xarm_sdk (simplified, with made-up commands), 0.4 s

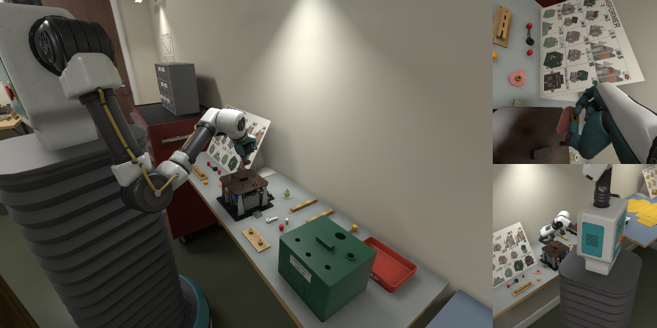R 429 -268 948, 17 -19 -97, 81 58 3, 3, tips 17 33 106, 19 58 108, 7 45 63, -10 42 56, -22 41 51. Base. Camera -180 -775 1333, 69 58 -44, 63 -78 -3
arm.set_servo_cartesian([428.8, -267.5, 948.4, 178.3, 14.6, 125.3])
arm.set_gripper_position(28)
arm.move_thumb(17.3, 33.3, 106.1)
arm.move_index(19.0, 58.4, 107.9)
arm.move_middle(6.7, 44.6, 62.9)
arm.move_ring(-10.5, 42.1, 56.5)
arm.move_little(-21.6, 41.5, 51.4)
base.move(0.0, 0.0, 0.0)

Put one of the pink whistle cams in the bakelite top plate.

arm.set_servo_cartesian([372.4, -255.5, 927.3, 177.5, 14.5, 138.8])
arm.set_gripper_position(0)
arm.move_thumb(18.6, 40.6, 102.3)
arm.move_index(20.3, 49.5, 102.7)
arm.move_ring(-10.7, 42.4, 56.2)
arm.move_little(-21.2, 41.0, 52.1)
base.move(-0.1, -0.2, 0.0)
